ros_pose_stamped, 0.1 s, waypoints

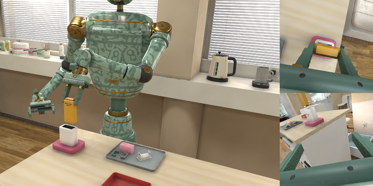R 258 -371 45, 85 53 -7, 52 -85 -5, 110. L 490 -108 214, 49 -13 -86, -26 -97 0, 51. Base. Camera 1448 301 563, -95 -11 -28, -13 99 6
right_pose: {position: {x: 0.2581, y: -0.3711, z: 0.0448}, orientation: {x: -0.708, y: -0.184, z: -0.651, w: 0.202}}
right_gripper: {position: 0.1100}
left_pose: {position: {x: 0.4900, y: -0.1078, z: 0.2136}, orientation: {x: 0.956, y: -0.126, z: 0.261, w: 0.032}}
left_gripper: {position: 0.0514}
base: {forward: 0.0000, left: 0.0000, turn_left: 0.000}

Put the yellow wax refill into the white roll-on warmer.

right_pose: {position: {x: 0.2577, y: -0.3708, z: 0.0449}, orientation: {x: -0.708, y: -0.184, z: -0.651, w: 0.202}}
left_pose: {position: {x: 0.5033, y: -0.1120, z: 0.1980}, orientation: {x: 0.957, y: -0.125, z: 0.260, w: 0.031}}
left_gripper: {position: 0.0444}
base: {forward: 0.0002, left: -0.0004, turn_left: 0.000}
